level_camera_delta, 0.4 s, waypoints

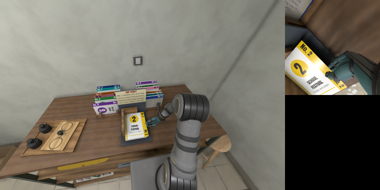R 35 636 385, -94 31 -16, 30 95 5, 12, tips 13 27 105, 18 52 105, 3 52 105. Base. Camera 695, 0 67 74, 100 0 0

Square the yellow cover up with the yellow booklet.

R486500504500500500499t500500500i500500500m500500500 B500500500
